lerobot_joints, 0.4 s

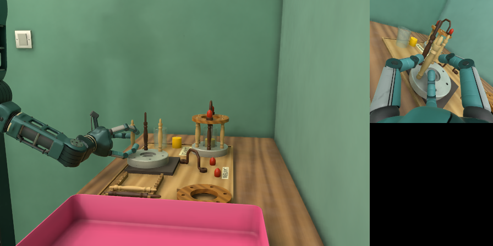R joints -21 -12 73 96 -79 -25, 304 295 103, 53 85 -5, 84 -53 -6, 37, tips 0 -28 153, 23 13 152, -23 13 152. Torso joints 775. Base. Camera 849 -670 387, -34 92 -21, 94 35 1
{"j1.pos": -20.9, "j2.pos": -12.4, "j3.pos": 73.3, "j4.pos": 96.3, "j5.pos": -78.7, "j6.pos": -25.1, "grip.pos": 25, "thumb_x.pos": 0.0, "thumb_y.pos": -27.9, "thumb_z.pos": 152.7, "index_x.pos": 22.8, "index_y.pos": 13.1, "index_z.pos": 152.4, "middle_x.pos": -23.3, "middle_y.pos": 13.4, "middle_z.pos": 152.3, "t1.pos": 774.7, "forward.pos": 0.0, "left.pos": 0.0, "turn_left.pos": 0.0}

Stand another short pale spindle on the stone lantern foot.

{"j1.pos": -15.2, "j2.pos": -15.1, "j3.pos": 76.7, "j4.pos": 93.2, "j5.pos": -82.3, "j6.pos": -22.4, "grip.pos": 11, "thumb_x.pos": 0.0, "thumb_y.pos": -20.6, "thumb_z.pos": 150.2, "index_x.pos": 15.2, "index_y.pos": 8.6, "index_z.pos": 149.4, "middle_x.pos": -15.6, "middle_y.pos": 8.8, "middle_z.pos": 149.3, "t1.pos": 774.7, "forward.pos": -0.2, "left.pos": 0.0, "turn_left.pos": 0.0}
